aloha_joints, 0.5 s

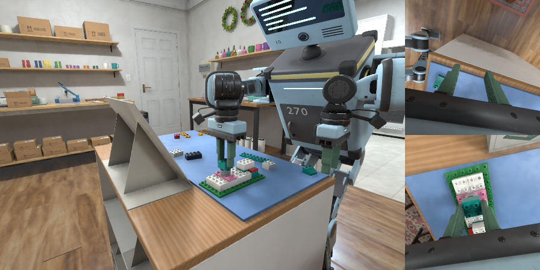R joints 118 -1 -79 52 -101 96 54, 621 10 84, 1 -1 -100, -3 -100 0, 30. L joints 128 52 -98 126 -89 85 -14, 419 212 74, -1 1 -100, 100 5 -1, 46. Torso joints 318. Base. Camera 1013 414 304, -59 -77 -24, -79 61 -2
[2.242, 0.908, -1.712, 2.198, -1.554, 1.491, -0.238, 0.42, 2.057, -0.025, -1.379, 0.910, -1.769, 1.667, 0.951, 0.28, 0.318, 0.000, 0.000, 0.000]

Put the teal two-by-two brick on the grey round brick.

[2.241, 0.907, -1.712, 2.194, -1.553, 1.490, -0.241, 0.42, 2.041, -0.030, -1.389, 0.897, -1.777, 1.650, 0.945, 0.00, 0.318, 0.000, 0.000, 0.000]
